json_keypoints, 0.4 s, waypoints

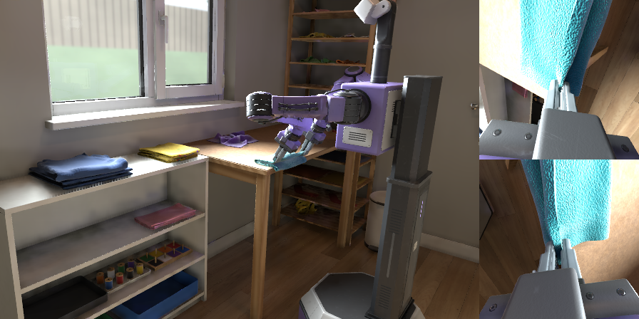R 395 -100 820, 43 0 -90, 90 0 43, 11. L 409 118 820, 50 0 -87, -87 1 -50, 4. Base. Camera -465 1518 1243, 59 -77 -25, -79 -62 3
{"right": {"points": [342.8, -99.5, 928.2, 380.4, -99.9, 813.2, 408.7, -99.8, 826.7]}, "left": {"points": [349.5, 118.4, 923.9, 398.9, 118.3, 813.9, 420.0, 118.1, 826.1]}, "base": [0.0, 0.0, 0.000]}

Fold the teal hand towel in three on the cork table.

{"right": {"points": [340.7, -99.1, 926.3, 381.0, -99.5, 812.5, 404.5, -99.4, 823.8]}, "left": {"points": [346.9, 118.2, 920.4, 398.8, 118.2, 811.7, 416.1, 118.0, 821.8]}, "base": [0.2, 0.0, 0.001]}
